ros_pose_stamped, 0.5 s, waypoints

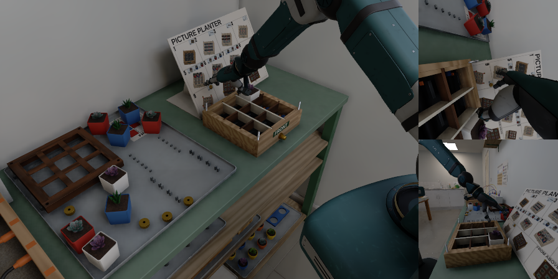R 761 47 121, 30 -42 -85, 75 66 -6, 87, tips 15 28 124, 27 143 97, 4 115 124. Base. Camera -133 456 730, 72 -26 -65, -34 -94 -1
pose: {position: {x: 0.7611, y: 0.0469, z: 0.1208}, orientation: {x: 0.389, y: 0.881, z: -0.136, w: 0.233}}
gripper: {position: 0.0866}
thumb: {thumb_x: 0.0151, thumb_y: 0.0277, thumb_z: 0.1243}
index: {index_x: 0.0269, index_y: 0.1434, index_z: 0.0969}
middle: {middle_x: 0.0037, middle_y: 0.1153, middle_z: 0.1237}
base: {forward: 0.0000, left: 0.0000, turn_left: 0.000}

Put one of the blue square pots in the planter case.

pose: {position: {x: 0.7506, y: 0.1643, z: 0.1316}, orientation: {x: 0.316, y: 0.911, z: -0.116, w: 0.240}}
gripper: {position: 0.0868}
thumb: {thumb_x: 0.0153, thumb_y: 0.0279, thumb_z: 0.1243}
index: {index_x: 0.0267, index_y: 0.1436, index_z: 0.0967}
middle: {middle_x: 0.0037, middle_y: 0.1156, middle_z: 0.1232}
base: {forward: 0.0014, left: 0.0000, turn_left: 0.002}
